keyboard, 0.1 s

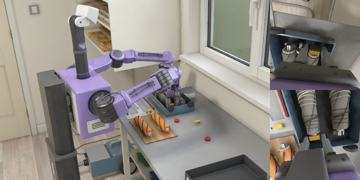R 161 906 1846, -5 98 17, 95 0 32, 42. L 163 907 2092, 0 100 0, 95 0 32, 42. Base. Camera 964, -2 40 92, 100 6 0

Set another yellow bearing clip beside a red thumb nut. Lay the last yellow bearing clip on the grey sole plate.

R> x23 L> x23
